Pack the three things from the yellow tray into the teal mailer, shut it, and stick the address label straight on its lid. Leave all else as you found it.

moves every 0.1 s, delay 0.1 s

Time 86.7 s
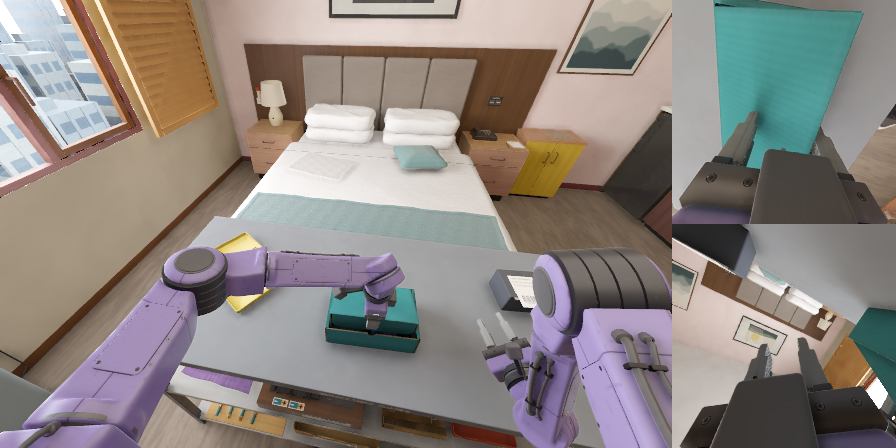C540 R598647338508517598423564495036e570557294 L524655346503598519487519403067e442584319

R545498510502493475500 L498509488482500503515
R548503509502493475500 L498508492483500503500
R550508508503492475500e514537503 L498508494486500502505
R553513507503492474500 L499509496490500501500
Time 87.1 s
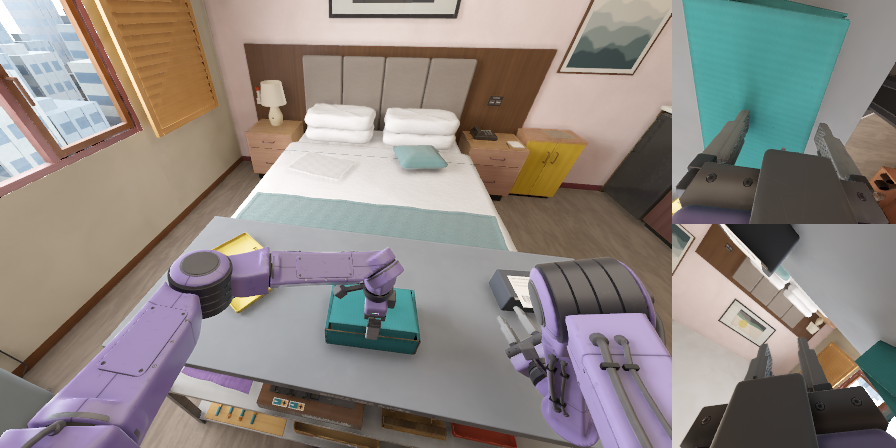C540 R612646341504513599443582491036e572563295 L523657343500600503487502401093e444585318

R555519506502492474500 L499510498493500501500
R558525505502493475500 L500510499
R560529505502493475500 L500509500
R561530505502493475500
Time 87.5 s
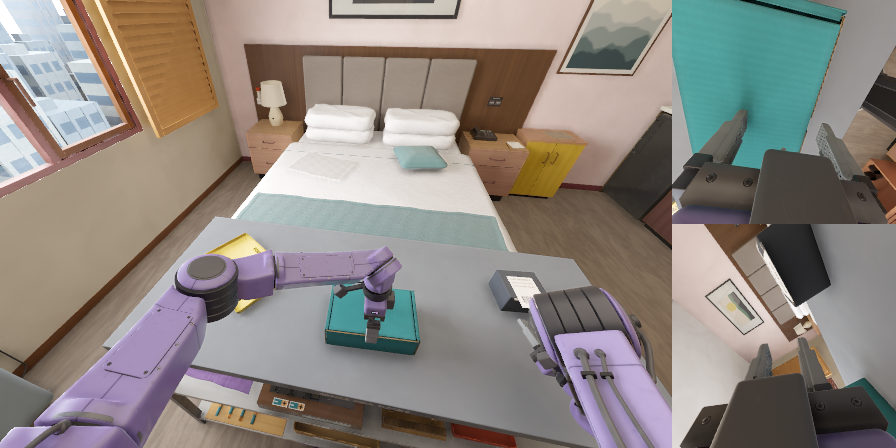C540 R628653343498510599468594490036e579577295 L523660342499600496487495401093e446588318

R552527509502493476500
R537521516502494478500
R521513518501496483500
R509506515501498489500
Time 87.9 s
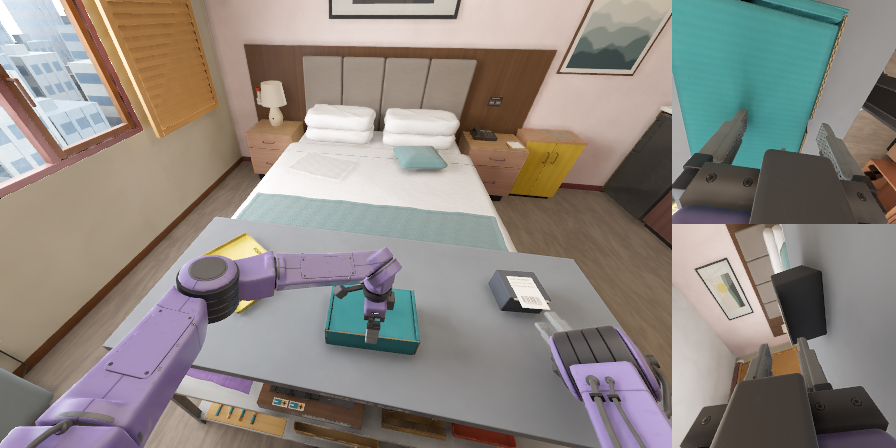C540 R643660346493509599492599491036e590592289 L523661342499600496487496401093e446588318

hold
hold
hold
hold
hold
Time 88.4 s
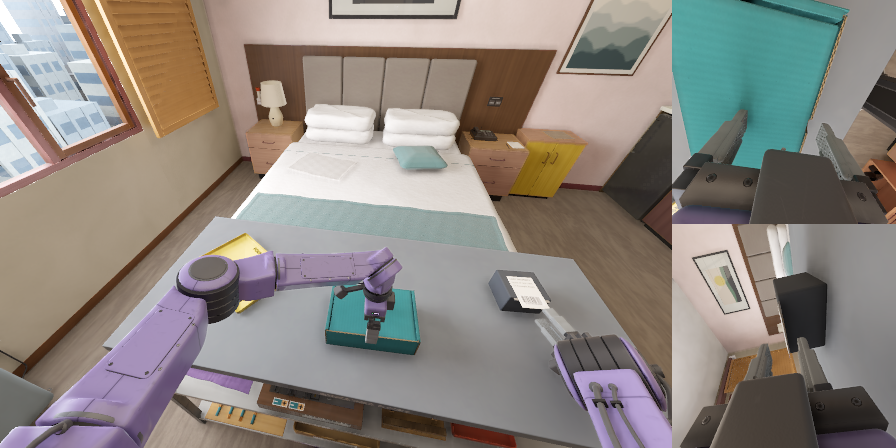C540 R645661349492509599500600491036e592595287 L523661342499600496487496401093e446588318

hold
R500501501
R500501502
hold
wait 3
